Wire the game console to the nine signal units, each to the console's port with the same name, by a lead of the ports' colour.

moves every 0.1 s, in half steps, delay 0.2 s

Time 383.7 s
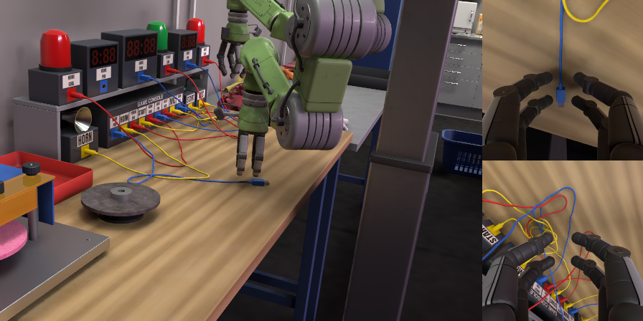C519 R505574666500600499561499421024t519480647i518520647m482519646r482480646e550534609 L517610549498600500495500600027t519522647i518479647m482479646r482521647e537561476

L502520499t500494500i500505500m500504500r500495500
L502518499t500496500i500505500m500504500r500495500
L502512499m500504500
hold
Lm500504500
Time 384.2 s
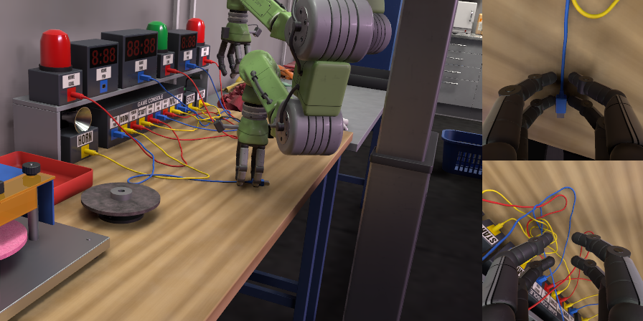C519 R505573666500600499561499421024t519480647i518520647m482519646r482480646e550534609 L517615549498600500493500600012t519514647i518485647m482483646r482515646e537562475

Lt500499500m500501500r500499500
L501514495t500491496i500512495m500511496r500489495
L500510496t500484493i500522490m500522491r500478490
L498490497t500480490i500527485m500528486r500472485
L491464501499496503500t500485492m500527487
L477434509501480502500m500527487r500473486
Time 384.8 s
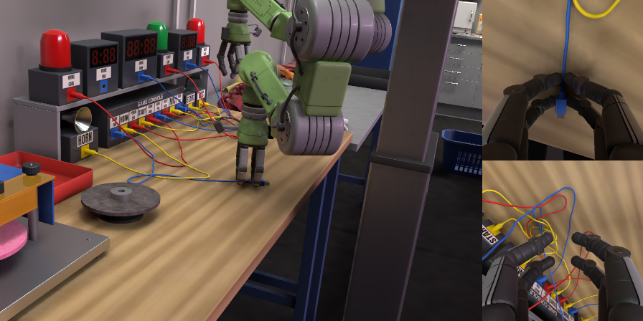C519 R505574666500600499561499421024t519480647i518520647m482519646r482480646e550534609 L517615549499600500493500600000t519507644i518493644m482485645r482512645e537562475

L464422514500462500500t500485492
L455428518500442500500
L451442520500426500500
L447452520498418501500
L442456520498418501500
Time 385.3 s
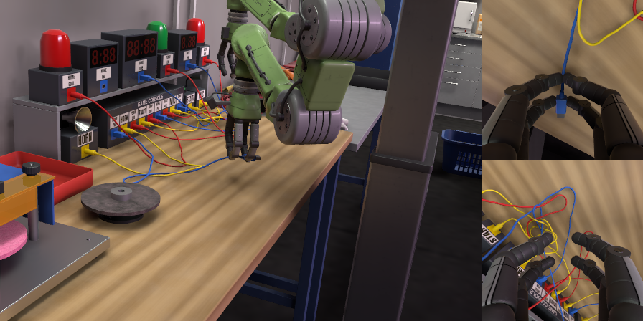C519 R505573666500600499561499421024t519480647i518520647m482519646r482480646e550534609 L508598553499600500459500591000t519506644i518493644m482486645r482512645e536558486

L441458521500420500500
L439462522500420500500
L439466522501420502500
L437468523499420503500
L437470523498420501500
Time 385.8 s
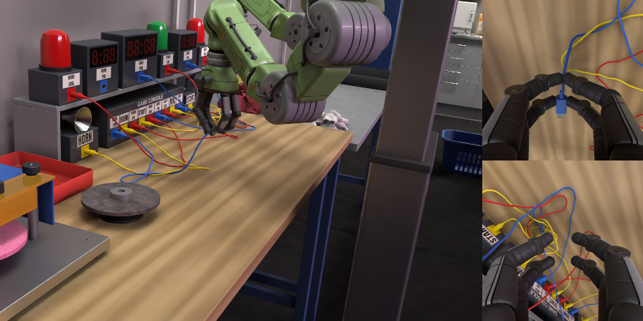C519 R505574666500600499561499421024t519480647i518520647m482519646r482480646e550534609 L492587559500600499407500537000t519506644i518494644m482486645r482512645e529551500

L435472524500418500500
L434474523501418502500
L433476524501420502500
L433478524501420502500
L433478524501418502500
